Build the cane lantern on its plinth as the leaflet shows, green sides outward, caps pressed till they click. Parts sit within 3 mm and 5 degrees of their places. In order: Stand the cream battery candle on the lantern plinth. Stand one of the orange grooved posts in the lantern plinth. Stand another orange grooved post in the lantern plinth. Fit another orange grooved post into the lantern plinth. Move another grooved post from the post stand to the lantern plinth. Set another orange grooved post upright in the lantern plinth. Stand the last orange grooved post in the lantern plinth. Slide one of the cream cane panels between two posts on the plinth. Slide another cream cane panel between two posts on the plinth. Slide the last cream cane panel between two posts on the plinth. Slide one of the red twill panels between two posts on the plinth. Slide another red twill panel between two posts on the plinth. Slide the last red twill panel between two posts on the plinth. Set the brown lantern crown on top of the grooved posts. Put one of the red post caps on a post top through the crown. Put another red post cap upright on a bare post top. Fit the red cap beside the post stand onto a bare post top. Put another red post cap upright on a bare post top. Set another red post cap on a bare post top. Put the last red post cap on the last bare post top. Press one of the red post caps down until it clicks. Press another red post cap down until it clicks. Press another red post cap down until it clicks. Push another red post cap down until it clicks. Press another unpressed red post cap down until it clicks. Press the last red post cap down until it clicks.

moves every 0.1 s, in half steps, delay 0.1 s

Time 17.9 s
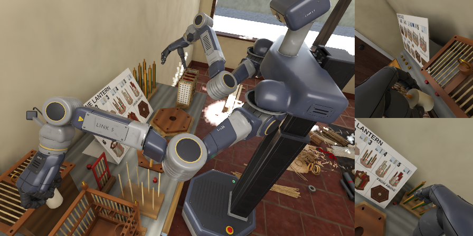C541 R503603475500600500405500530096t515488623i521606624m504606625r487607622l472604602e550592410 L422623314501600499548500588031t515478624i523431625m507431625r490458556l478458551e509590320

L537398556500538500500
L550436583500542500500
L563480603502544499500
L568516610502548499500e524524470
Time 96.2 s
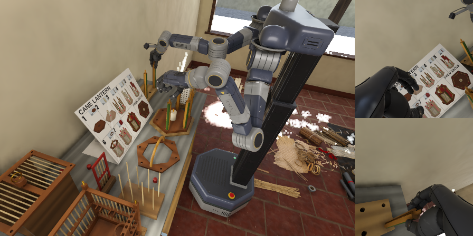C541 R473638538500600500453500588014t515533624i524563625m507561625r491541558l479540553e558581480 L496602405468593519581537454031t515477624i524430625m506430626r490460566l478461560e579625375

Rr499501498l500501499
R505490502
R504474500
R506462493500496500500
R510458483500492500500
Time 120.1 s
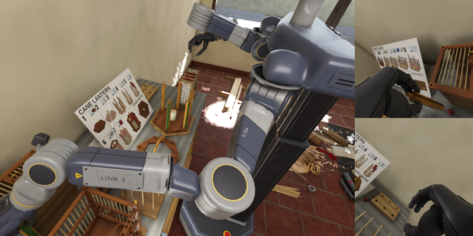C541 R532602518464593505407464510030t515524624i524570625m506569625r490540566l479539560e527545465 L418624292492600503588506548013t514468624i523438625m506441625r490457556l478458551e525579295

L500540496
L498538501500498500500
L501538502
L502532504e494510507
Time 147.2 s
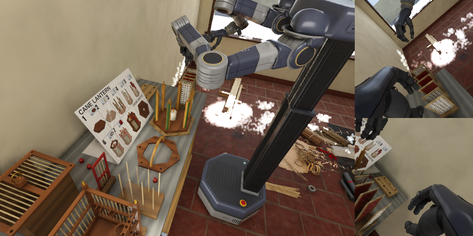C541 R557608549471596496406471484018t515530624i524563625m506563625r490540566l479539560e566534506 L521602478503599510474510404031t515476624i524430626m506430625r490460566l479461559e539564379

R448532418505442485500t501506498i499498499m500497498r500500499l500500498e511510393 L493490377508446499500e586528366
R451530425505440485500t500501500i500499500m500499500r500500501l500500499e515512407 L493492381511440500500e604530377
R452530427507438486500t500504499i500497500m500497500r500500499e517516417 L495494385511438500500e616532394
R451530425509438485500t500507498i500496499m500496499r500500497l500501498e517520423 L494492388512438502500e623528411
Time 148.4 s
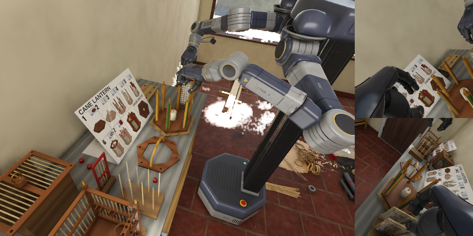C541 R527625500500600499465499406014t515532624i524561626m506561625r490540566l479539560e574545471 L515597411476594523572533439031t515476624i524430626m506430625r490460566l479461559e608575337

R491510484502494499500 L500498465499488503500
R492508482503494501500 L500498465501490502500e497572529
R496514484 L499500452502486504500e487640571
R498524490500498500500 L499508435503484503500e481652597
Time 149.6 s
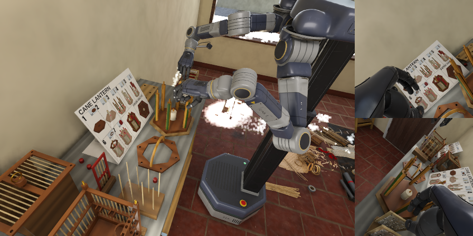C541 R523630495500600500470500405014t515532624i524561626m506561625r490540566l479539560e574548470 L513602392469593520581537454031t515476624i524430626m506430625r490460566l479461559e612611364

hold
R505520502
R506538499500498500500t500505500i500495500m500497501
R504544500t500506500i500494500m500496501
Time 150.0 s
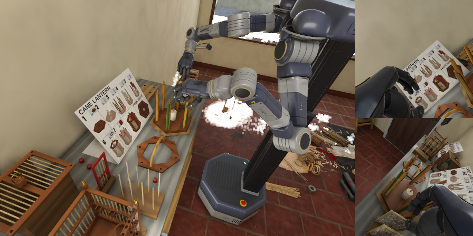C541 R523634495500600500470500404013t515533625i524560626m506561625r490540566l479539560e574551470 L513602392469593519581537454031t515476624i524430626m506430625r490460566l479461559e612611364

R503540503t500506500i500493500m500495500e492530517
R505532502t500505500i500493500m500494500e492522517
R505522502t500505500m500494500
R505512502t500500499i500498499m500494500
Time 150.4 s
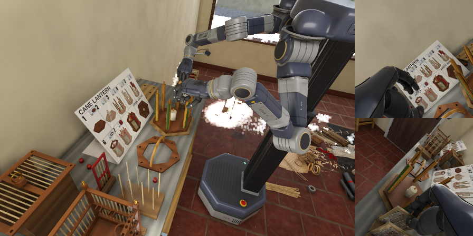C541 R523641495500600500471500404002t515538625i524554627m506555626r490540566l479539560e573554472 L512601392469593520581537454031t515476624i524430626m506430625r490460566l479461559e612611364

Rt500506498i499494498m500499498r500500499
Rt501512496i498494498m500498497r500500497l500500498
Rt501514496l501500497
Rt501512496i499497499m500498499r500500497
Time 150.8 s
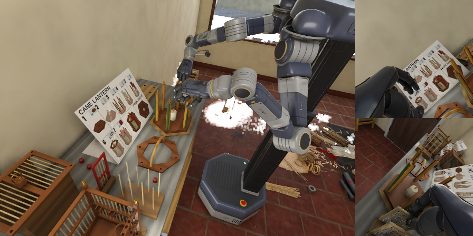C541 R523642495500600500470500404000t515537625i524551626m506553624r490540564l479539558e573555472 L512602392469593520581537454031t515476624i524430626m506430625r490460566l479461559e612611364

Rr500500497l501501497
Ri499496498r500500497
hold
R505498502r500500497l500500498
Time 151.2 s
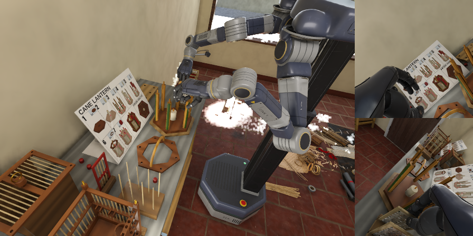C541 R523642495500600500470500404000t515537625i524551626m506553624r490540561l479540555e573555472 L512602392469593520581537454031t515476624i524430626m506430625r490460566l479461559e612611364

R505484502
R505466502
R505450502r500501498l500501498
R505436502500502500500e500470500
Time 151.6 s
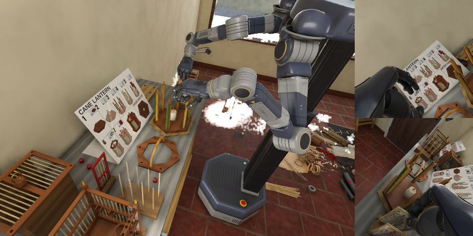C541 R523635495499600500470500405000t515537625i524551626m506553624r490540558l479540553e574551470 L512602392469593520581537454031t515476624i524430626m506430625r490460566l479461559e612611364

R503412503500506500500e506452493
R503390503500510500500t503512496i500498499m500496498r499501499l500501499e512442488
R505378502500514500500e517450484
R504374498500516500500e520478476
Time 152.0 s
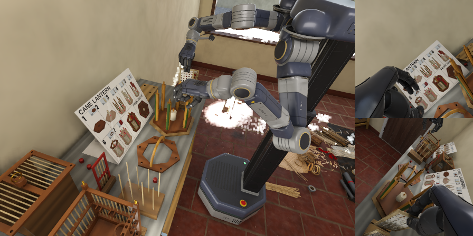C541 R523612495499600500463499407000t514537625i524550626m507554625r490541557l478542551e578537466 L512602392469593520581537454031t515476624i524430626m506430625r490460566l479461559e612611364

R496376486500522500500i500499499r500502499e523508466
R483382466498526501500e522526465
R469404437498526501500e524534464
R455432415500528500500e520538470
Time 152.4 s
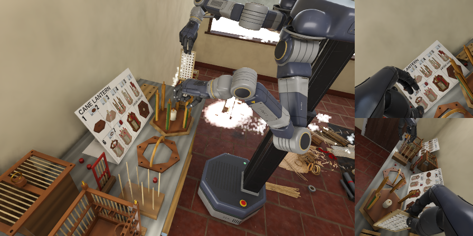C541 R520588489498600500449499414000t514537625i524550626m507554625r490543556l478542551e583538460 L513602392469593519581537454031t515476624i524430626m506430625r490460566l479461559e612611364

R446460399500528500500e518534475
R440480391500526500500e514520483
R439494387499522503500e509518490
R440502389500518504500t504512497e493514503
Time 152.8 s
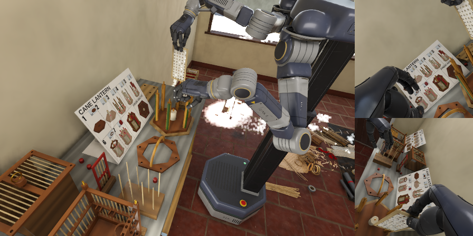C541 R505580463498600500432499427000t514537625i524550626m507554625r490543556l478542551e591543450 L512602392469593520581537454031t515476624i524430626m506430625r490460566l479461559e612611364

R447508401499514503500
R456510417499510503500
R472516444
R487522471
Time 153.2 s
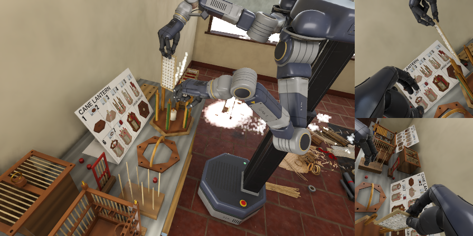C541 R495581446498600501427499432000t515537625i524550626m507554625r490543556l478542551e591545450 L512602392469593520581537454031t515476624i524430626m506430625r490460566l479461559e612611364

R497516488
hold
R506502504
hold
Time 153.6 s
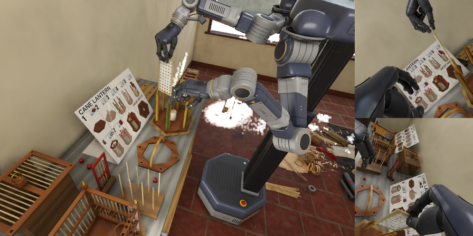C541 R493584443497600500426498432000t515537625i524550626m507554625r490543556l478542551e591546450 L512602392469593520581537454031t515476624i524430626m506430625r490460566l479461559e612611364

R506502504500502500500
R504502505500508500500
R502500506501512502500
R502500506503514501500
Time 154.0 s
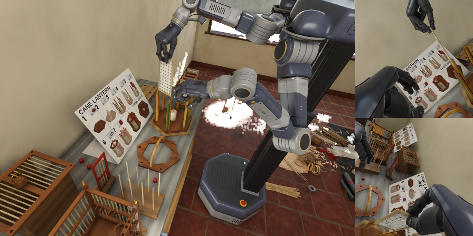C541 R493584443497600500423498436000t515537625i524550626m507554625r490543556l478542551e591547450 L512602392469593520581537454031t515476624i524430626m506430625r490460566l479461559e612611364

R502500504502516499500
R502500504500516500500
R502502506500514500500
R504506505500508500500e473502522
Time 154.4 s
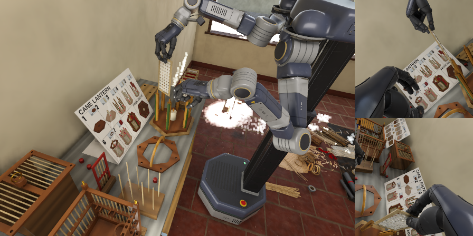C541 R492584443498600501416499445000t515537625i524550626m507554625r490543556l478542551e592548449 L512602392469593520581537454031t515476624i524430626m506430625r490460566l479461559e612611364

R506510504
R506512504
R506516504
R506518504
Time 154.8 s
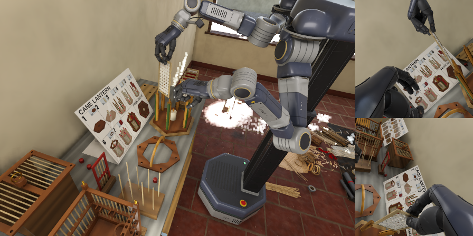C541 R492586443498600501416499446000t515537625i524550626m507554625r490543556l478542551e593549448 L512602392469593520581537454031t515476624i524430626m506430625r490460566l479461559e612611364

R506520504
R505516502
R505512502
hold
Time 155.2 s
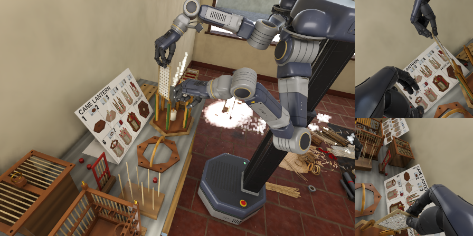C541 R492590443498600501416499446000t515538625i524550626m507554625r490543556l478542551e593551448 L512602392469593520581537454031t515476624i524430626m506430625r490460566l479461559e612611364

hold
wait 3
R507498501
hold
hold
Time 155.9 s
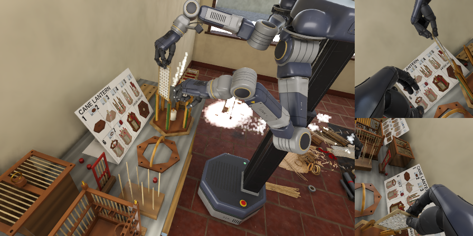C541 R492590443498600501416499446000t515538625i524550626m507554625r490543556l478542551e593551448 L512602392469593520581537454031t515476624i524430626m506430625r490460566l479461559e612611364

hold
R506502504
R506504504
R506508504
R506508504
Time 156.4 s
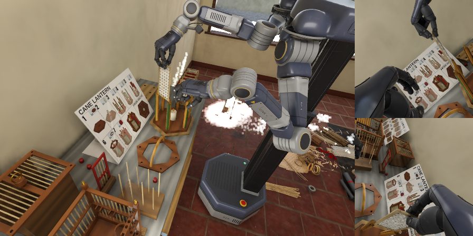C541 R492591443498600501416499446000t515538625i524551626m507554625r490543556l478542551e593552448 L512602392469593520581537454031t515476624i524430626m506430625r490460566l479461559e612611364

hold
hold
hold
R506526504
R506554504
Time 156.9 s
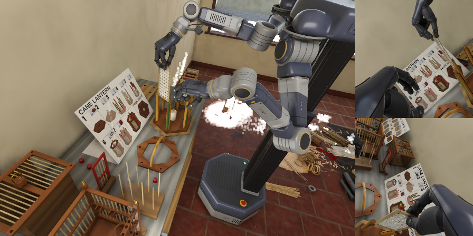C541 R492592443498600501416499446000t515538625i524551626m507554625r490543556l478542551e593553448 L512602392469593520581537454031t515476624i524430626m506430625r490460566l479461559e612611364

R508572503e477536523
R506578504e472532525
R506582504
R506582504
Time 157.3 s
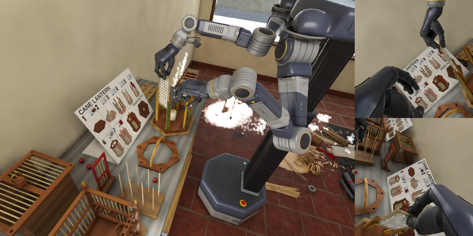C541 R492608443498600501416499446000t515538625i524551626m507554625r490543556l478542551e594561448 L512602392469593520581537454031t515476624i524430626m506430625r490460566l479461559e612611364

R508582503
R508582503
R508576503e467532536
R508566503
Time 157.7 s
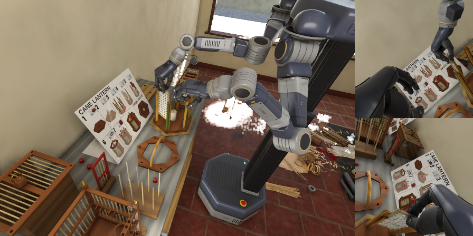C541 R492627443498600501416499446000t515538625i524551626m507554625r490543556l478542551e594569451 L512602392469593520581537454031t515476624i524430626m506430625r490460566l479461559e612611364

R508546503
R508528503500500500500t503509497i499499500
R506514504t501503499i500499500m500499499
R506506504t500499500i500501500m500501500
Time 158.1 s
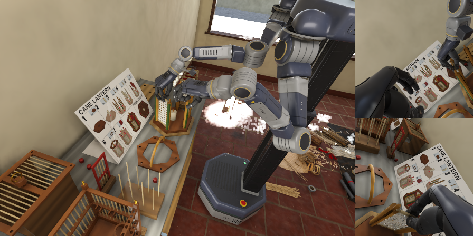C541 R492636443498600501416499446000t515538625i524551626m507554625r490543556l478542551e594573452 L512602392469593520581537454031t515476624i524430626m506430625r490460566l479461559e612611364

Rt500498500i500502500m500502500
Rt500497500i501505501m500503500
Rt500496500i501506501m500505500
Rt501492499i500512499m500508500r500498504l500498504
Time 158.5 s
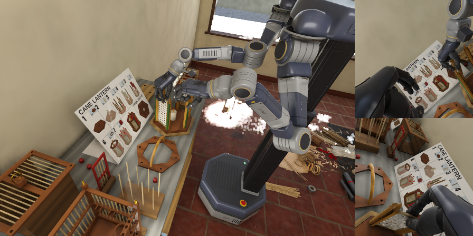C541 R492636443498600501416499446005t515534625i524551626m507557625r490543556l478542551e594573452 L512602392469593520581537454031t515476624i524430626m506430625r490460566l479461559e612611364

Rt500496499i500514500m500506500l500499503
Ri500509499r500498507l501498506
R508498503t500501500r500500504
R508482503r500500504l500500503
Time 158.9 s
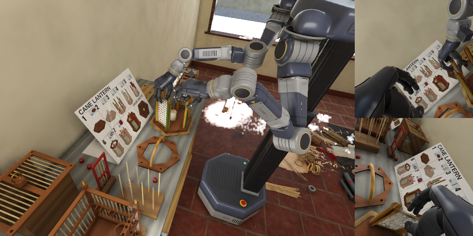C541 R492636443498600501416499446019t515529624i524564626m507563625r490541562l479539556e594573452 L512602392469593520581537454031t515476624i524430626m506430625r490460566l479461559e612611364

R508464503l500500502
R508452503r500500502l500500502
R507446506
R506442504r500499501e469470515
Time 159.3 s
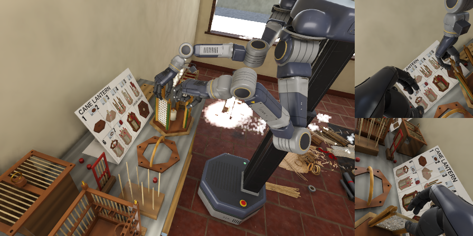C541 R492630443498600501416499446019t515530624i524564626m507564625r490541565l478539559e594571451 L512602392469593520581537454031t515476624i524430626m506430625r490460566l479461559e612611364

R506446504r500499501e470472517
R505454502e469478520
R506468504
R508484503
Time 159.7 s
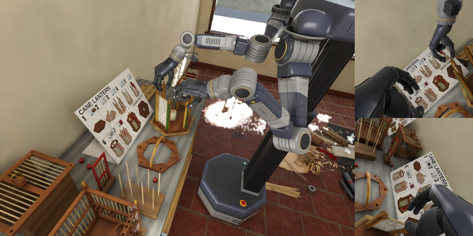C541 R492617443498600501416499446019t515530625i524564626m507564625r490540566l478539559e594564449 L512602392469593520581537454031t515476624i524430626m506430625r490460566l479461559e612611364

hold
R506500504
hold
hold
hold
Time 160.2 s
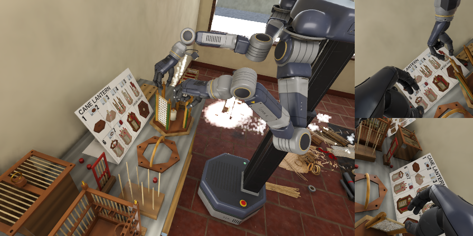C541 R492616443498600501416499446019t515530625i524564626m507564625r490540566l478539559e594564449 L512602392469593520581537454031t515476624i524430626m506430625r490460566l479461559e612611364

R507504506497502499500
R507508510493506499500
R507510517490512498500
R509514520488514497500e473522529
R508516525484518498500e473530529
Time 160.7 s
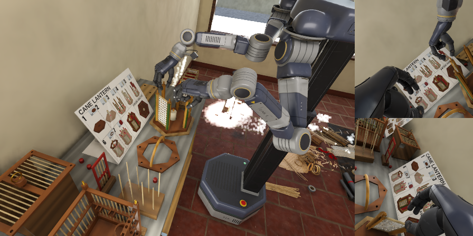C541 R492618445499600496413497451019t515530625i524564626m507564625r490540566l478539559e594566449 L512602392469593520581537454031t515476624i524430626m506430625r490460566l479461559e612611364

R507520532481522497500e478532529
R506520534479524496500e476528530
R505520542477526497500e477532532
R505518548473530498500e480534530
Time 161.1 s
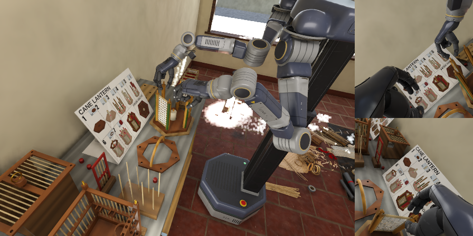C541 R492622451500598481406494467019t515530625i524564626m507564625r490540566l478539559e594573452 L512602392469593520581537454031t515476624i524430626m506430625r490460566l479461559e612611364

R506514554470534500500e484534529
R504510561468536503500e487536530
R504504570467536505500e488540533
R504496576466538506500e493542534
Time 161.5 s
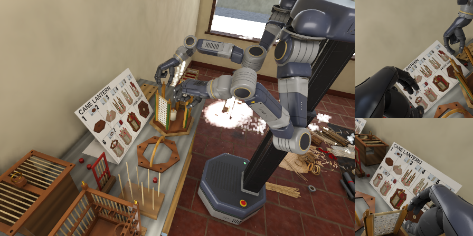C541 R492624460493593463401489491019t515530624i524564626m507564625r490540566l478539559e595579454 L512602392469593520581537454031t515476624i524430626m506430625r490460566l479461559e612611364

R509488583465538509500e496544532
R515484591464538513500e501546532
R523484601466538517500e509552535
R535496607469536515500e517558540
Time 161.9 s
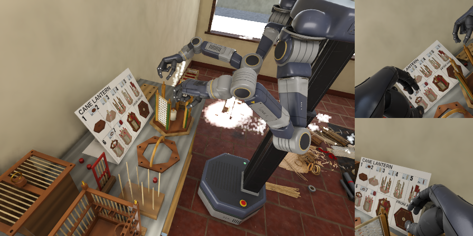C541 R492621477473579445404484523019t515530625i524564626m507564625r490540566l478539559e598591459 L512602392469593520581537454031t515476624i524430626m506430625r490460566l479461559e612611364

R547516606478530509500e524560546
R557536599487524505500e531560548
R562544595491520504500e536556550
R568542593494516502500e540552553
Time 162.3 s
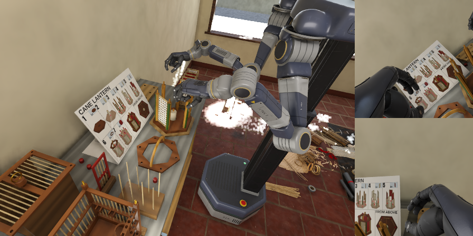C541 R500622499454567442414482547019t515530625i524564626m507564625r490540566l478539559e607606469 L512602392469593520581537454031t515476624i524430626m506430625r490460566l479461559e612611364

R571532596497516503500e542546554
R575520594498516505500e547540554
R577510589500512504500e549534555
R579506584503510503500e552528556
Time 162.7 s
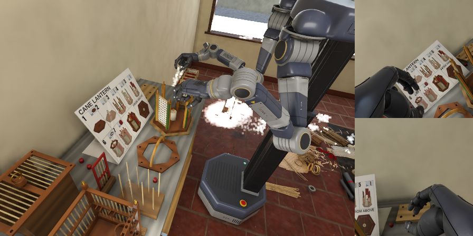C541 R514628520445564446421481558019t515530624i524564626m507564625r490540566l478539559e620619482 L512602392469593520581537454031t515476624i524430626m506430625r490460566l479461559e612611364

R581506579507508501500e553522553
R582506571513502499500
R579502569518498497500
R589498592524508494500e566504568
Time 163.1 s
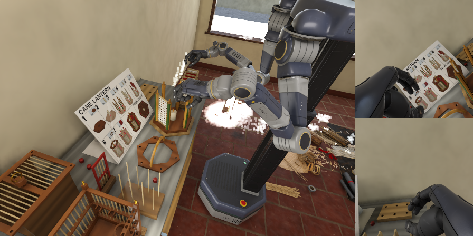C541 R532628541442568454424475560019t515530625i524564626m507564625r490540566l478539559e638625500 L513602392469593520581537454031t515476624i524430626m506430625r490460566l479461559e612611364

R578498556527498493500e583500578
R569494536527490493500e558494554
R562482539526492495500e536490543
R557476543526494495500e541484554
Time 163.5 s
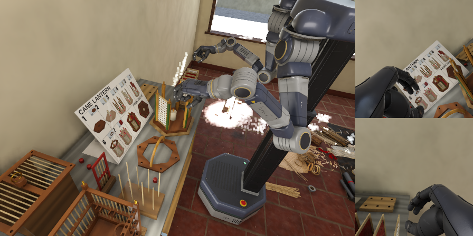C541 R545627553446577466421469553019t515530624i524564626m507564625r490540566l478539559e653624513 L513601392469593520581537454031t515476624i524430626m506430625r490460566l479461559e612611364

R554472540525492494500e543478566
R550470535524492494500e540472570
R544468531524492494500e538468569
R539468525524490494500e531466567
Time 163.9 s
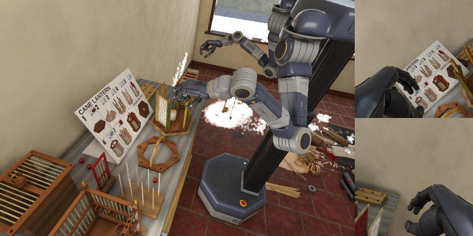C541 R556620562451585479418463543019t515530624i524564626m507564625r490540566l478539559e665619524 L513602392469593520581537454031t515476624i524430626m506430625r490460566l479461559e612611364

R535468520521490493500e526464565
R532470515519490494500e520462563
R529472512517490495500e514462559
R525474509517490493500e509464557
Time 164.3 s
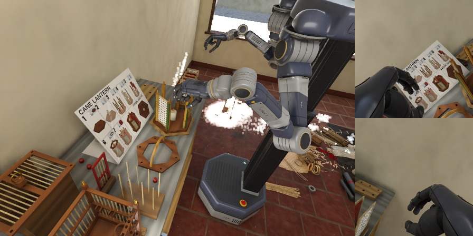C541 R563612567456590491413461530019t515530624i524564626m507564625r490540566l478539559e675610535 L512602392469593520581537454031t515476624i524430626m506430625r490460566l479461559e612611364

R522478506515490494500e506464554
R521480504513490495500e504464550
R519482505511492495500e500466550
R519486503511494495500e496470547
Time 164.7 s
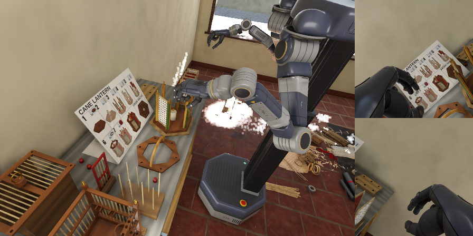C541 R567606568461592498409462519019t515530624i524564626m507564625r490540566l478539559e681602542 L512602392469593520581537454031t515476624i524430626m506430625r490460566l479461559e612611364

R515488500509494496500e492474543
R513492501507494497500e487476540
R512494502505496496500e484480539
R510498502503496497500e481486536
